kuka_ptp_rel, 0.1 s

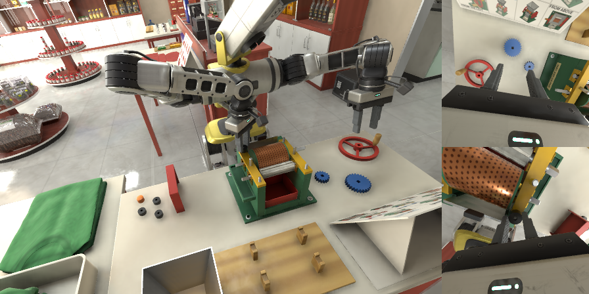R joints 127 23 -106 130 -62 70 57, 262 -48 198, 0 0 -100, 64 -77 0, 28. L joints 129 83 -107 128 -82 96 48, 344 327 233, 20 1 -98, 4 -100 0, 50. Torso joints 379. Base. Camera 809 -192 661, -77 10 -63, 21 97 -11

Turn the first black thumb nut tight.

R: GRIP(0.4)
